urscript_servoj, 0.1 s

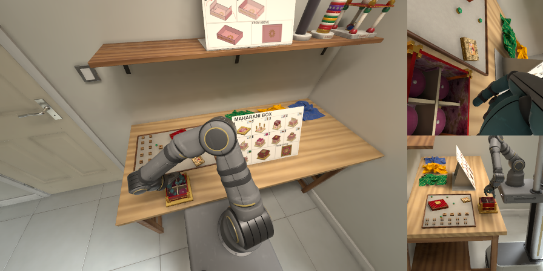R joints -7 39 60 118 -55 90 133, 273 195 97, -29 -25 -92, 72 -69 -3, 36, tips 13 6 105, 12 73 106, 6 36 62. Torso joints 545. Base. Camera 16 142 715, 65 -15 -75, -23 -97 0
servoj([-0.1180, 0.6826, 1.0526, 2.0517, -0.9586, 1.5760, 2.3156])
rq_move(141)
set_thumb([0.013, 0.006, 0.105])
set_index([0.012, 0.073, 0.106])
set_middle([0.006, 0.036, 0.062])
set_torso([0.545])
set_base([0.000, 0.000, 0.0000])

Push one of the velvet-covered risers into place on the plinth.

servoj([0.0018, 0.5886, 1.1637, 2.1009, -0.9406, 1.3881, 2.3177])
rq_move(72)
set_thumb([0.013, -0.010, 0.103])
set_index([0.012, 0.088, 0.104])
set_middle([0.006, 0.037, 0.061])
set_base([0.000, 0.000, 0.0001])
